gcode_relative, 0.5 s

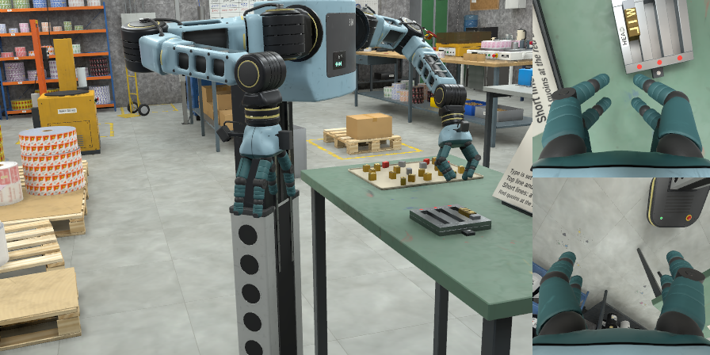R 150 -481 1071, 0 0 -100, 0 100 0, 112, tips 19 -66 131, 19 66 131, -19 66 131, -19 -66 131. L 356 235 956, 21 -37 -91, -87 -50 0, 29, tips 19 23 131, 19 -23 131, -19 -22 131, -19 22 131. Base. Camera 627 -1361 1369, -46 85 -25, 88 46 -4

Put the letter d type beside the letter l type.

T1 G91 G1 X-0.4 Y0.3 Z0.2
T2 G91 G1 X-45.2 Y126.0 Z1.1 A0.1 B-0.3 C-12.2 S29.0
